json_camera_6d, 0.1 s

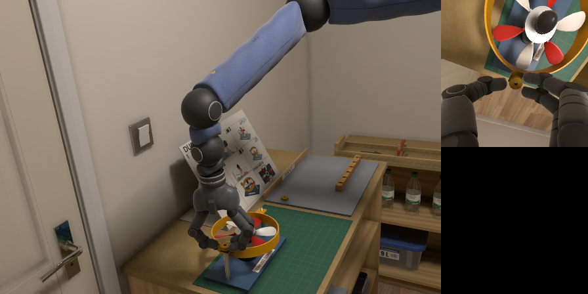R 10 248 1041, 15 93 35, 97 -8 -21, 27, tips 0 -25 159, 15 24 160, -15 24 160. Base. Camera 705, -10 -93 -35
{"arm": {"position": [0.010, 0.248, 1.041], "rotation": [0.168, -0.369, 0.914, 0.975, -0.077, -0.210], "gripper": 0.027, "thumb": [0.000, -0.025, 0.159], "index": [0.015, 0.024, 0.160], "middle": [-0.015, 0.024, 0.160]}, "base": [0.000, 0.000, 0.000]}

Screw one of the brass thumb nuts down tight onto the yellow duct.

{"arm": {"position": [0.010, 0.248, 1.040], "rotation": [-0.291, -0.311, 0.905, 0.945, -0.240, 0.221], "gripper": 0.027, "thumb": [0.000, -0.025, 0.159], "index": [0.015, 0.024, 0.160], "middle": [-0.015, 0.024, 0.160]}, "base": [0.000, 0.000, 0.000]}
